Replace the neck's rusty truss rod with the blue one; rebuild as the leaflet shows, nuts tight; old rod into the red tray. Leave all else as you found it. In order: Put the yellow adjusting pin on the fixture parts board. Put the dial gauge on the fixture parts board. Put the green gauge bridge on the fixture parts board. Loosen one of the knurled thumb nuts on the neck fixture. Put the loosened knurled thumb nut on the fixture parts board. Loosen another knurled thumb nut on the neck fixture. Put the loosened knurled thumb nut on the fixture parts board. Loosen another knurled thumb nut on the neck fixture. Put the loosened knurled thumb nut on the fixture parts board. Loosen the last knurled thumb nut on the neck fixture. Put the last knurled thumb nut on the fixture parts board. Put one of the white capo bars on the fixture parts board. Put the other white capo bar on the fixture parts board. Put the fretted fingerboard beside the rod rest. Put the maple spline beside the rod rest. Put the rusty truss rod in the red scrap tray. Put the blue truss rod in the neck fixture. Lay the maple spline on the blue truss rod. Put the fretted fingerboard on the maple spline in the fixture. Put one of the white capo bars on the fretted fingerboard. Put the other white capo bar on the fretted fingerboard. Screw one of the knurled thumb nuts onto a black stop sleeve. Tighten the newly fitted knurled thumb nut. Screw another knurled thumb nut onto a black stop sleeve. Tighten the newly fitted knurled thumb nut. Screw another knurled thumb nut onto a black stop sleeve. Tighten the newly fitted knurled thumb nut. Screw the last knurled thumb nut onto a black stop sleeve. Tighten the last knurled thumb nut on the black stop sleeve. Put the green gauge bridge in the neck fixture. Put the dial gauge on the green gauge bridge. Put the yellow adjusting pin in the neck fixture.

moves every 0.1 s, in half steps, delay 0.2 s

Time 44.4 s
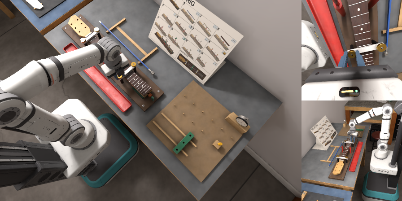C572 R456704341500600499575500567024e400606278

R500500500500372500500
R500500500500372500500
R500500500500382500500
R500500500500424500500
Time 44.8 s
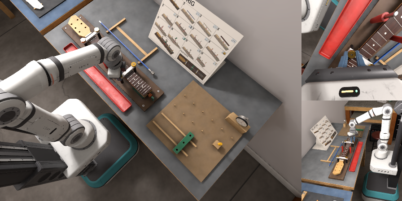C572 R456704341500600500494500600024e400606278

R500500500500468500500
hold
hold
R500500500500500500510
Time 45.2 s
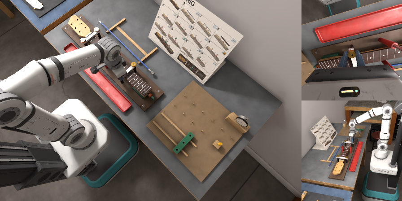C572 R456704341500600500442500581024e400606278

R500500500500506500508
R500500500500546500500
R500500500500594500500
R500498500500620500500
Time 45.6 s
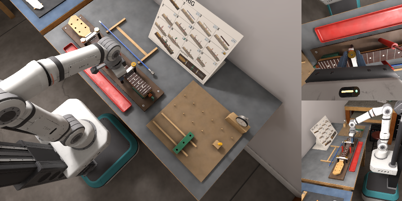C572 R456704341500600500442500582031e400606278

R500498500500626500500
R500500500500626500500
R500500500500628500500
R500500500500628500500
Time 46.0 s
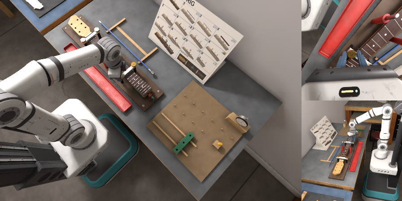C572 R456704341500600500514500599032e400606278

R500500500500626500500
R500500500500626500500
R500500500500626500500
R500500500500626500500
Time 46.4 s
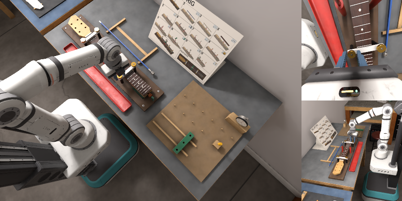C572 R456704341500600500586500551032e400606278

R500500500500626502500
R500500500500626502500
R500498500500626500500
R500498500500626500500
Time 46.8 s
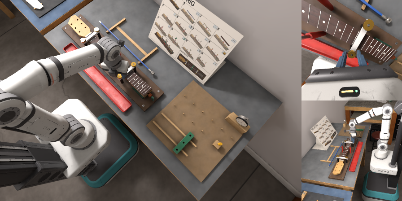C572 R456704341500600499594500465032e400606278

R500500500500628500500
R500500500500628500500
R500500500500626500500
R500500500500626500500
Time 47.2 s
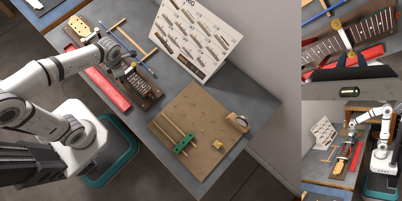C572 R456704341500600499531500405032e400606278

R500500500500626500500
R500500500500626500500
R500500500500626500500
R500500500500626500500
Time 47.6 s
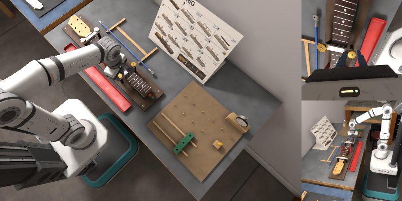C572 R456704341500600499445499417032e400606278

R500500500500620500468
R500500500500580500500
R500500500500526500500
R500500500500458500500
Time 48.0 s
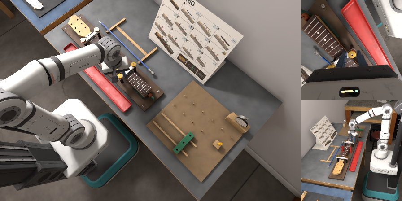C572 R456704341499600499401499489032e401606278

R500498500500406498500
R500498500502378498500
R500498500502372500500
R500498500500374500500
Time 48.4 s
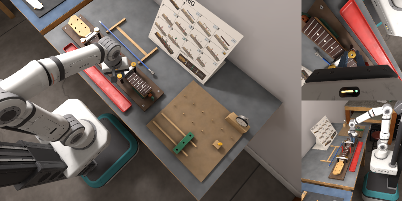C572 R456704341500600499404499472024e400606278

R500498500500374500500
R500498500500374500500
R500498500500372500500
R500498500500372500500
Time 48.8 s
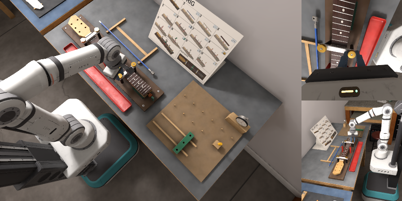C572 R456704341500600500462499408024e400606278

R500498500500374500500
R500498500500374500500
R500498502500374500500
R500498502500374500500
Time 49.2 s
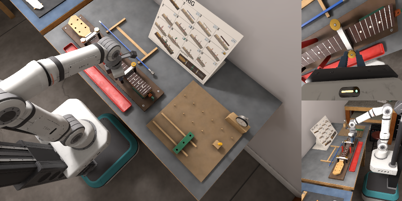C572 R456704341499600499549500413024e400606278

R500498502500374500500
R500498502500372500500
R500498502502372500500
R500498502502374500500
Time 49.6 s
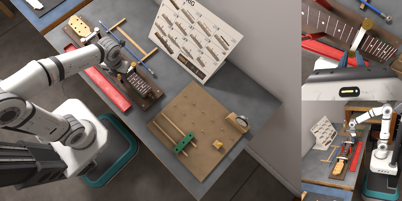C572 R456704341499600499599500483024e400606278

R500498502500374500500
R500498502500374500500
R500498502500374500500
R500498502500374500500
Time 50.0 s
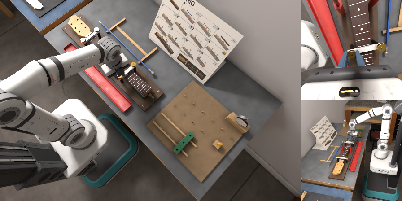C572 R456704341500600499575501567024e400606278

R500498500500372500500
R500498500500372500500
R500498500500382500510
R500498500500422500508
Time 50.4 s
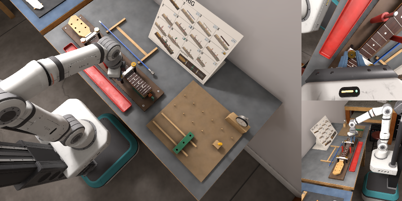C572 R456704341500600499495501600024e400606278

R500498500500474500500
R500500500500540500500
R500500500500594500500
R500500500500622500500
